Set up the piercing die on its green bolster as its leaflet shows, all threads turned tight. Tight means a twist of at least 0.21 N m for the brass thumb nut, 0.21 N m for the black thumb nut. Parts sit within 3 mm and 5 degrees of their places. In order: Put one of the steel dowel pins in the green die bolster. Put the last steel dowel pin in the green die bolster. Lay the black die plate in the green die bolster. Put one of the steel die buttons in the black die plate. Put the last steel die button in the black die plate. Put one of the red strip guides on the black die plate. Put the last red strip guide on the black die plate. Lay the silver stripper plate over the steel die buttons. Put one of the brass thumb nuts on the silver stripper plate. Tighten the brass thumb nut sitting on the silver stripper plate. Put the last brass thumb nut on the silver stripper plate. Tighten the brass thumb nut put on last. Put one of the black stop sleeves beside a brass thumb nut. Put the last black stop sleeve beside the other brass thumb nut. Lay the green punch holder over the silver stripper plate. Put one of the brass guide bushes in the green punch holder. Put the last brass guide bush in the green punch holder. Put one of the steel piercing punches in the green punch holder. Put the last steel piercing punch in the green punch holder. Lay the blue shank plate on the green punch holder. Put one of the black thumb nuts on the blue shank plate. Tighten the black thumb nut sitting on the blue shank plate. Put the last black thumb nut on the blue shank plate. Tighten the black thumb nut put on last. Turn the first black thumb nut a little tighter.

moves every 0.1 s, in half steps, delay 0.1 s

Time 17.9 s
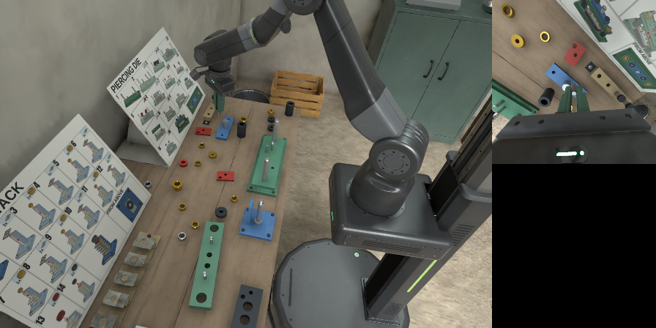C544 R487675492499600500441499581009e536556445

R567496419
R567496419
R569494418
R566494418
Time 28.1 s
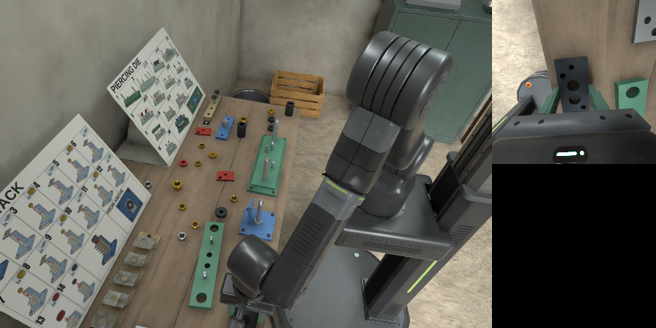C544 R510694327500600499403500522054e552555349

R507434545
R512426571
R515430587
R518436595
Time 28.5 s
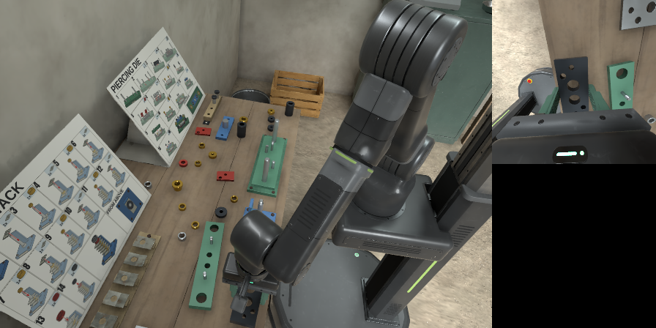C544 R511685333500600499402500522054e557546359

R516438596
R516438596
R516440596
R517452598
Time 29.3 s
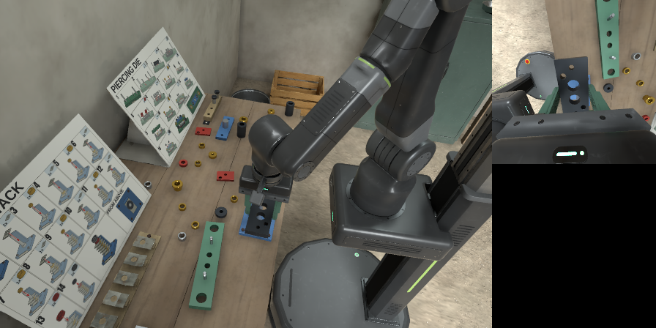C544 R518663377500600500402500521054e573530389

R518496614
R518496611
R518496611
R517496612
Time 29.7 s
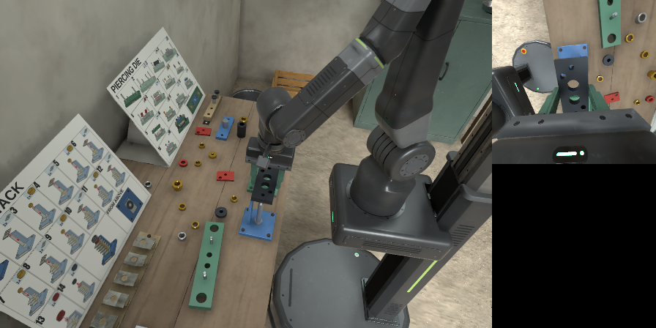C544 R522663401500600499402500521054e575529399

R517496612
R517496612
R517498612
R517504610
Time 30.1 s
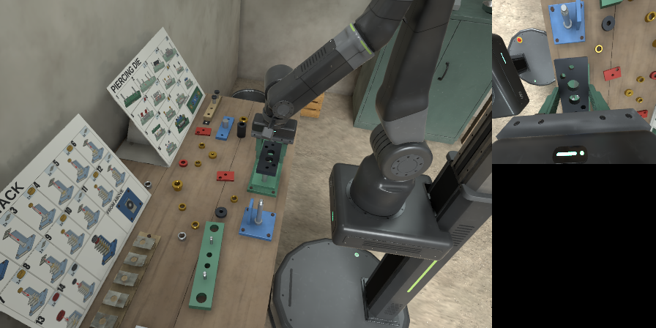C544 R525663425500600499402500521054e575528407

R516514604
R511536578
R508556550
R504556521
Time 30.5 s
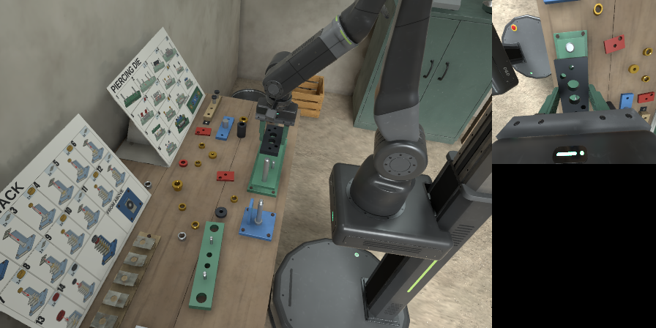C544 R528667446499600500402500521054e569531416

R502542506
R502522499
hold
hold
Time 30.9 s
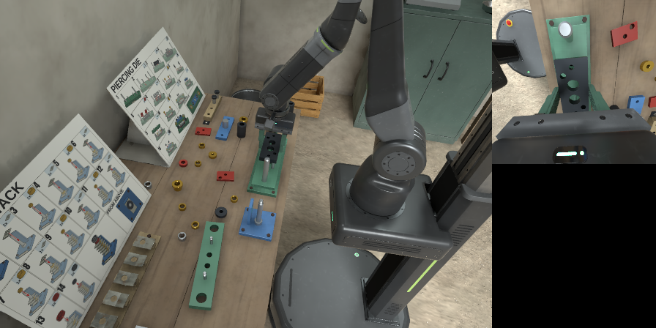C544 R529677449500600500402500521054e558535421

hold
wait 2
R501496497
hold
R501496497
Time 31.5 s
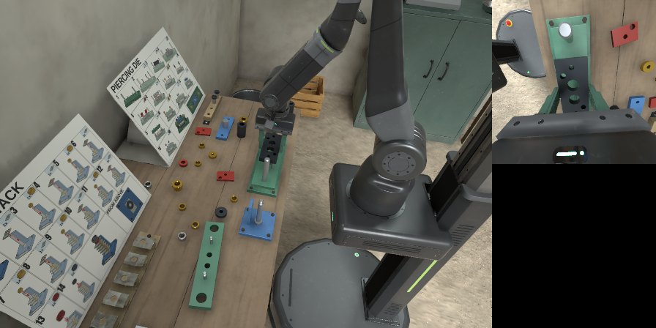C544 R529677449500600500402500521054e558535421

hold
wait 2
R502498499498498501500
R503502501
R503506501
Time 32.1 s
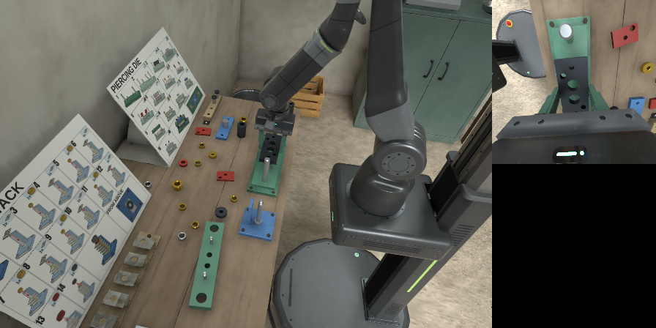C544 R529677449500600500402500521054e558535421

R502506499
R502506499
R502506499
R502508499
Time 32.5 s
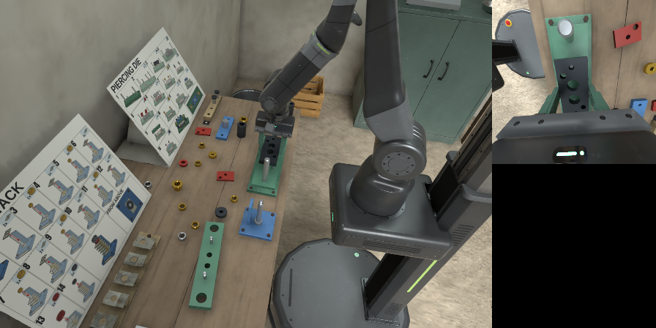C544 R529680449499600499402500521054e556537422

R502508499
R502506499
R502506499
R502506499
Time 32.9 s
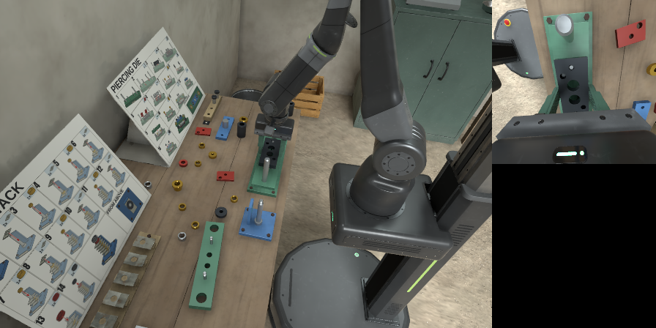C544 R529683449499600499402500521054e553538423

R502506499
R502506499
R502506499
R502506499
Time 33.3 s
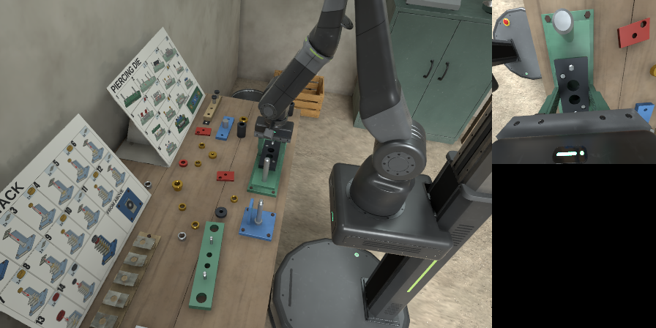C544 R529685449499600499402500521054e551540424

R502508499
R502508499
R502506499
R502506499
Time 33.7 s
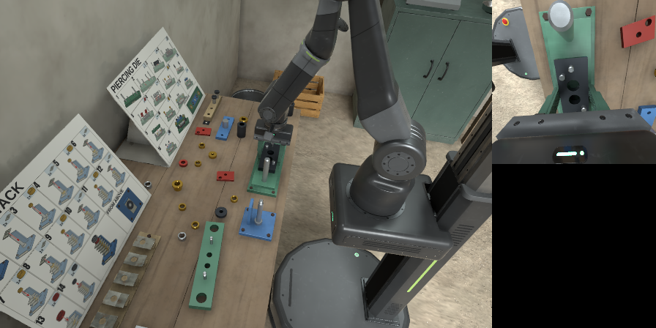C544 R529688449499600499402500521054e548541425

hold
hold
R502500499500500500510
R502500499500500500507
hold
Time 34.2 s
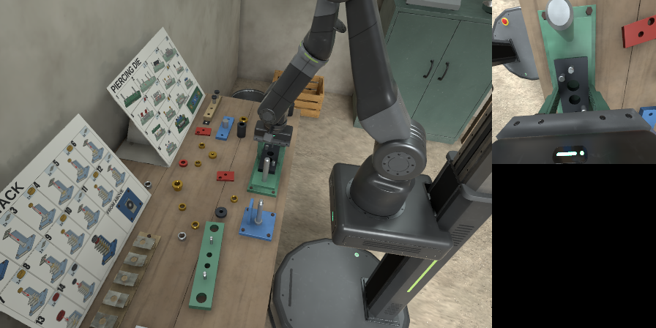C544 R529689449500600499402500521054e546542426

hold
R500498500
R500484500
R499468498
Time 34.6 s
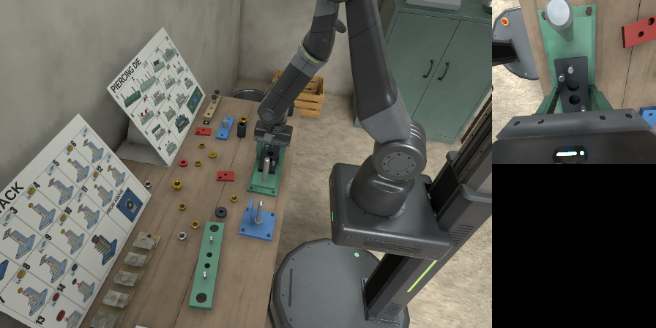C544 R529689449500600499402500520061e546542426

R484452494
R463446486500500500471
R434460478500502500500
R411480471500504500500
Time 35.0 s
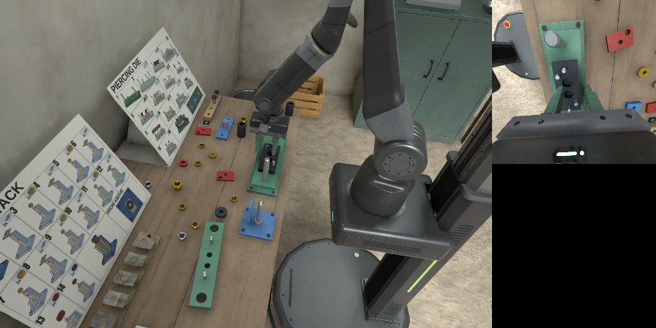C544 R525680448500600499402500521040e554537421

R399496467500504500500
R398502465500504500500
R398504465
R398504465500502500500
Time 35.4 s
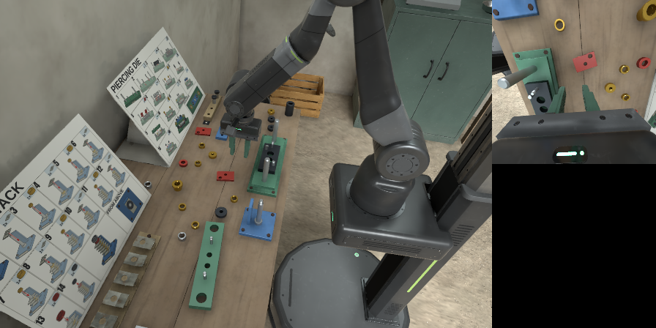C544 R501678440500600500403500524032e547541416

R399504464501504502500
R399504464499504503500
R399502467499504503500
R399502467
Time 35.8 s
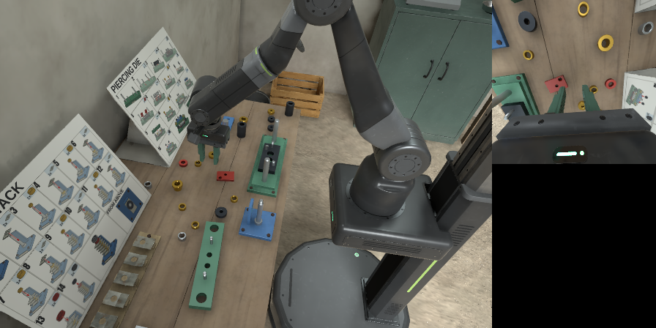C544 R479679433500600500403500526032e535548412

R399504467500504500500
R399504467
R399504467499504503500
R400504466499504503500
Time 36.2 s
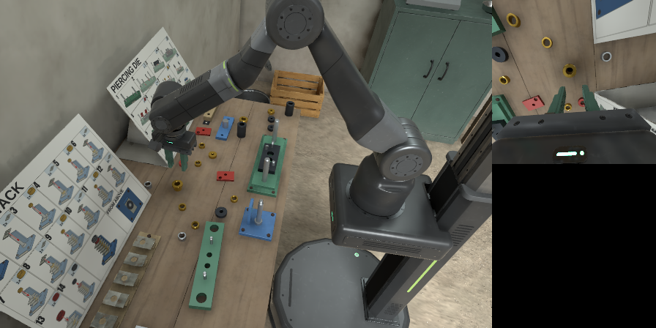C544 R459680427501600500404501528032e524557408

R411516468
R427528475500502500500
R454536487
R480534494
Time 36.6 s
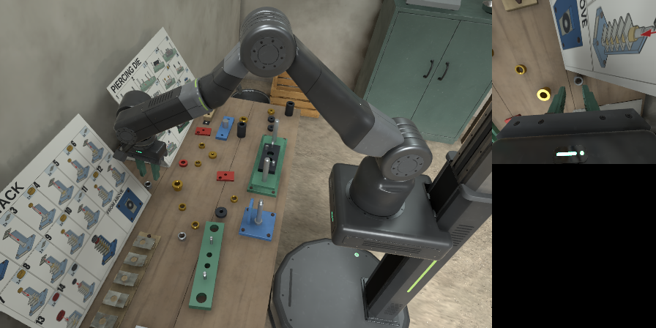C544 R438684420501600500405501531032e513570404

R496520498
R500506500
hold
hold
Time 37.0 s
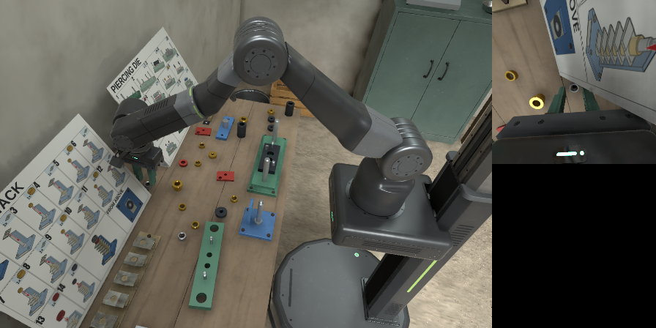C544 R437688419500600500405500531032e510575404

hold
hold
hold
R503496501
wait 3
R503504501
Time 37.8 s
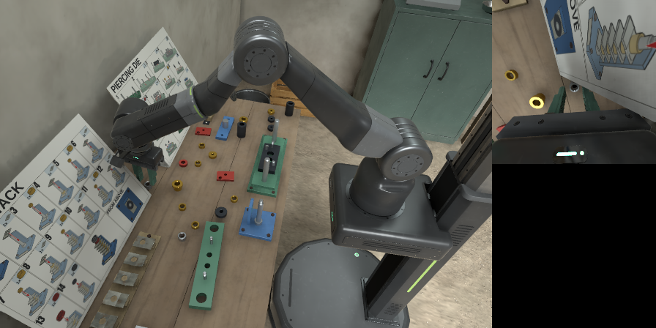C544 R437688419500600500405500531032e510574404

R501508502498500501500
R501514502
R501518502
R502518499
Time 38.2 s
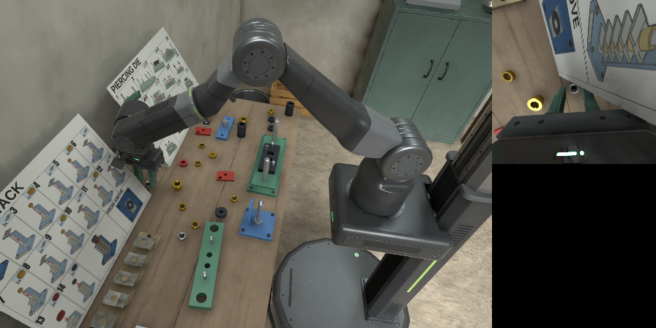C544 R437690419500600499405500531032e510575404

R502512499
hold
hold
R501498502500500500480
hold
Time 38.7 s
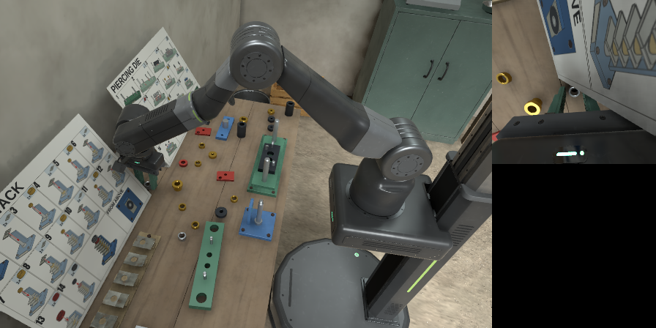C544 R437693419500600499405500531032e509577404

hold
hold
hold
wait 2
R503492501
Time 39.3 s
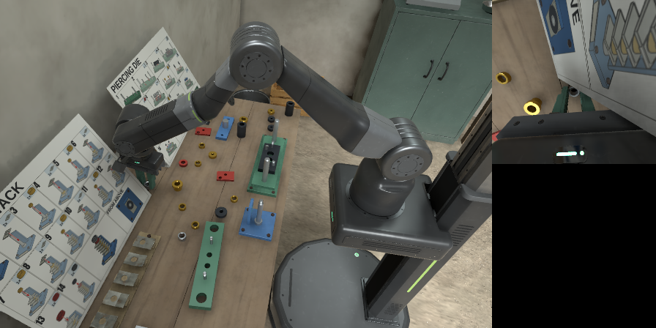C544 R437693419500600499405500531021e509577404

R506480501
R520458506500498500500
R542444514500494500500
R571454526500490500500
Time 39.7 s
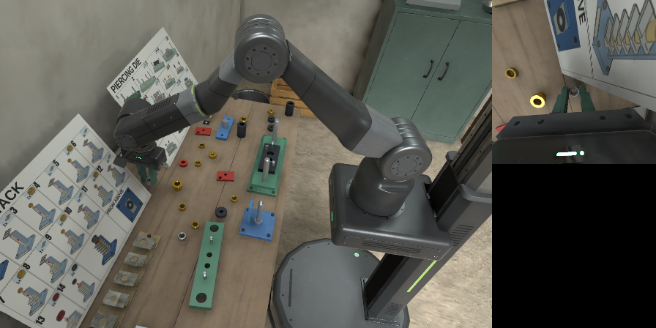C544 R438689420500600499405500530021e511574405

R594472533500486500500
R605484538500482500500
R607486539500482500500
R607486539502484499500
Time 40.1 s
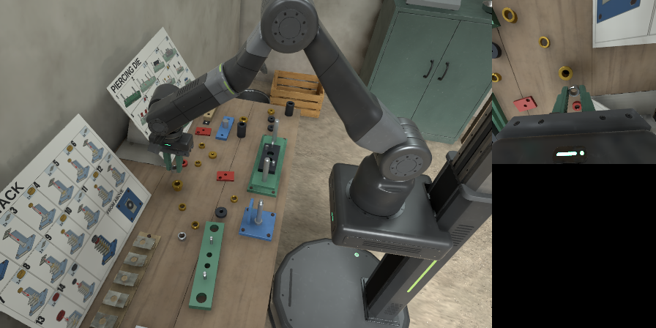C544 R459682428499600499402499519021e522560408

R608484536502484499500
R606484537502482499500
R606486537499482498500
R607486539499484498500
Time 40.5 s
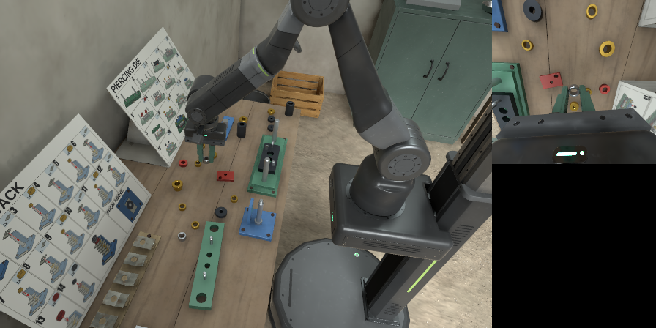C544 R482679436499600500400499506021e534548413

R607486539502484499500
R606484537502482499500
R606484537502482499500
R606486537500484500500
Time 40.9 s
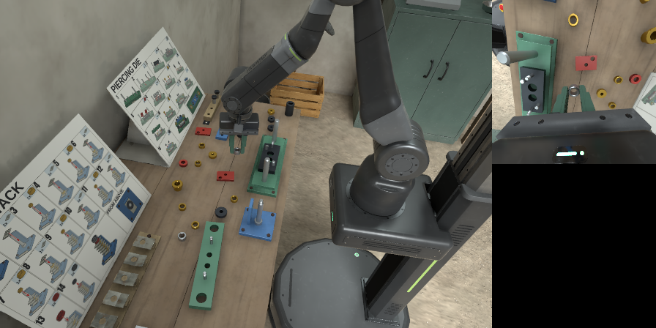C544 R505676444499600500400499493021e547540417

R605490535500484500500
R593508531502486499500
R573528525501488497500
R543538515
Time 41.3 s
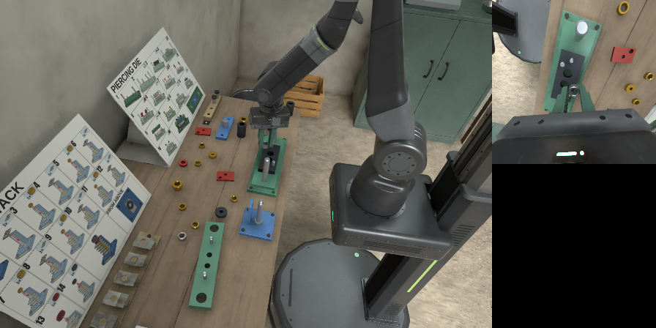C544 R526676451499600500402499482021e558535421

R519536507502498499500
R506522501
hold
R501500497
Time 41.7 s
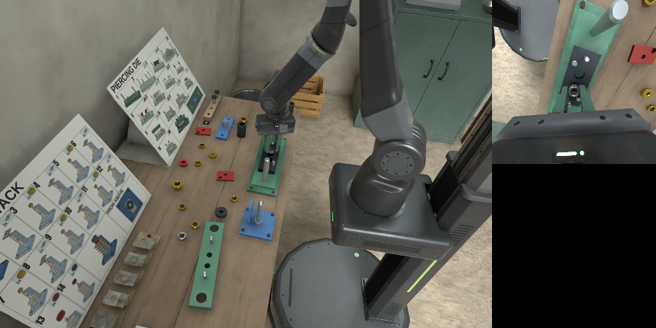C544 R530682453500600500402500480021e553538425

hold
hold
R500502500498500501500
R500508500
